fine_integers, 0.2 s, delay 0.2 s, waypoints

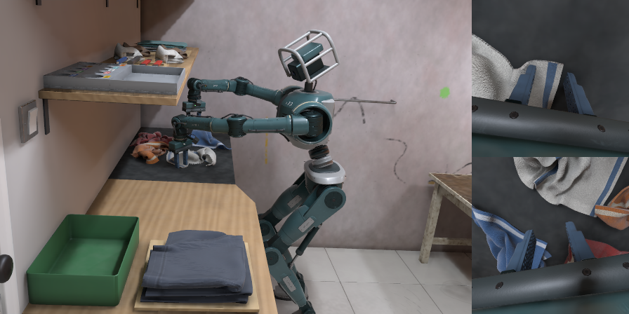R 553 -213 950, 0 0 -100, 86 51 0, 44. L 595 15 814, -5 -6 -100, 67 74 -8, 42. Base. Camera 475 2026 1516, -6 -95 -31, -100 5 6
55338,-21332,94986,15609,27250,6,4449,59514,1487,81440,-11165,-29028,1159,4186,0,0,0

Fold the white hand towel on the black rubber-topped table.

55428,-21341,94904,15617,27263,-7,4449,59508,1503,80852,-11148,-28990,1216,3487,-35,10,-3
